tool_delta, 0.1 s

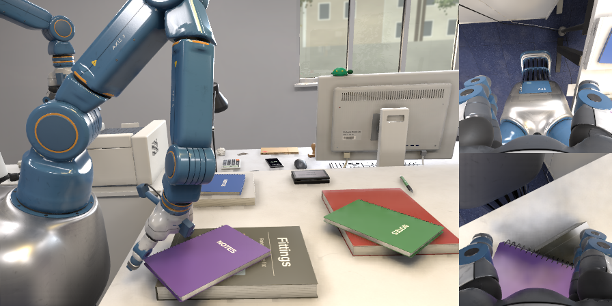R -160 369 636, -38 86 33, 56 -7 83, 115, tips 0 -71 115, 15 70 117, -15 71 117. L -477 129 1023, 0 100 0, 100 0 -4, 115, tips 0 72 116, 15 -71 117, -15 -71 117. Camera 425, -1 28 96, 100 5 0

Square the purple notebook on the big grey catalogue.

R494511497498500504500t500500500i500500500m500500500 L500500500
